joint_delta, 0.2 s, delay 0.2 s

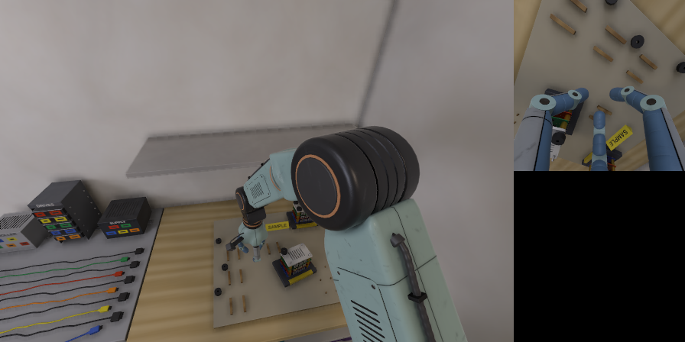R joints -16 30 105 -2 41 13, 469 138 113, 1 0 -100, 100 9 0, 35, tips 0 -26 146, 22 12 146, -22 13 146. Torso joints 313. Base. Camera 56 195 734, 81 -14 -56, -17 -99 0

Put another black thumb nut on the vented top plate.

R451550454501496119501t500501500i500499500m500500500 B500500500
